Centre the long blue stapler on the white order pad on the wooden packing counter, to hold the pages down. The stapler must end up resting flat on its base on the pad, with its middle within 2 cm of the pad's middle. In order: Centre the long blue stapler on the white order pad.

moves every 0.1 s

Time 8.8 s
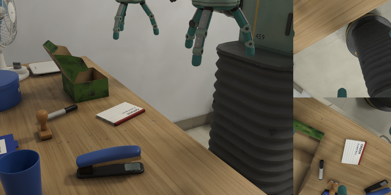C523 R488545492500600500546500411142t500418647i571541647m429541647e502507557 L535539403500600500454500589142t500582647i571459647m429459647e586492357

R501499500 L501499500t500499500i499501500m501500500
L495502497500501500500t500491500i492505500m508505500
L485507493500502501500t500488500i490506500m510506500
L472514488500504502500t500489500i490505500m510506500
L460520483499506503500t500492500i491505500m509505500
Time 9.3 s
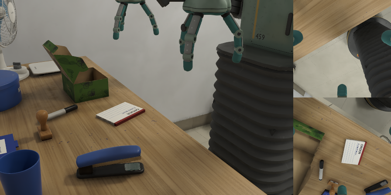C523 R488545492500600500546500411142t500418647i571541647m429541647e502507557 L528542401499600500457500590123t500570647i560465647m440465647e584493357

L453524480499508504500t500494500i490505500m510506500
L450526479499509504500t500495500i490506500m510506500
R502498500 L450525478499510505500t500495500i491506500m510505500
L450525478499511506500t500493500i491506500m509505500
L451526478499511506500t500492500i496502500m504502500
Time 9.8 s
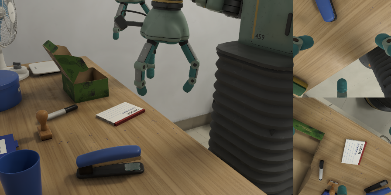C523 R488545492500600500546500411142t500418647i571541647m429541647e502507557 L505554392493600500471498596095t500560647i547473647m454473647e574500363

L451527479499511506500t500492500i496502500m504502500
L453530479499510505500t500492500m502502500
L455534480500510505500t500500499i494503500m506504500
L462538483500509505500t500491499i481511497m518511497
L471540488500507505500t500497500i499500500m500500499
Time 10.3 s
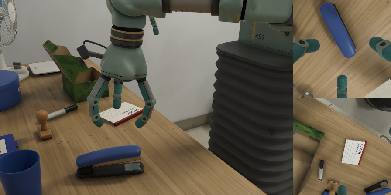C523 R488545492500600500546500411142t500418647i571541647m429541647e502507557 L484570383487599501486497599072t500550646i535480646m465480646e563511371

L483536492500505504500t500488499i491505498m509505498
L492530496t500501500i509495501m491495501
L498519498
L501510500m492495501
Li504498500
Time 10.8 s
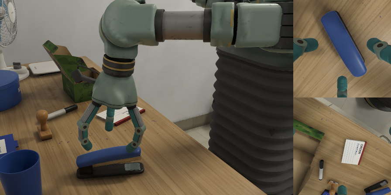C523 R488545492500600500546500411142t500418647i571541647m429541647e502507557 L480580382484599502489497599082t500549646i542476647m458476647e560519374

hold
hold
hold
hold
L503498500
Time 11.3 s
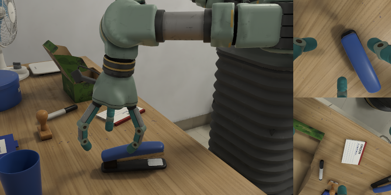C523 R488545492500600500546500411142t500418647i571541647m429541647e502507557 L480580382484599502489496599083t500550646i543475647m457475647e560520374

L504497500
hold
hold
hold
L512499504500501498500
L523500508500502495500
